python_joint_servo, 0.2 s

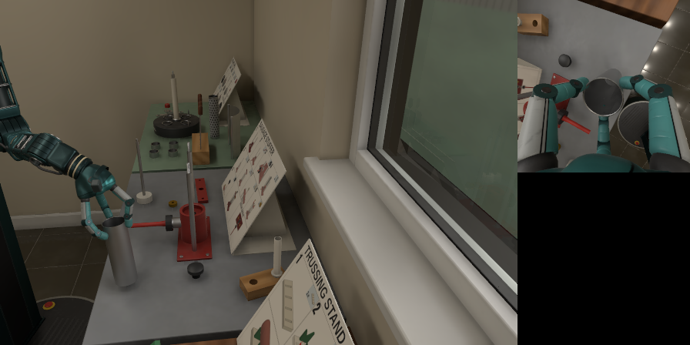R joints 39 9 96 38 -54 124, 506 -253 176, 38 -18 -91, -93 -11 -36, 54, tips 0 -34 152, 31 18 152, -32 18 152. Torso joints 845. Base. Camera 934 -1087 766, -8 89 -45, 100 9 1
arm.servo_j([0.675, 0.156, 1.670, 0.669, -0.937, 2.160])
arm.gripper.move(0.054)
arm.move_thumb(0.000, -0.034, 0.152)
arm.move_index(0.031, 0.018, 0.152)
arm.move_middle(-0.032, 0.018, 0.152)
torso.move(0.845)
base.move(0.000, 0.000, 0.000)

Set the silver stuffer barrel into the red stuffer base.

arm.servo_j([0.674, 0.113, 1.740, 0.679, -0.952, 2.150])
arm.gripper.move(0.039)
arm.move_thumb(0.000, -0.019, 0.147)
arm.move_index(0.011, 0.006, 0.145)
arm.move_middle(-0.014, 0.007, 0.146)
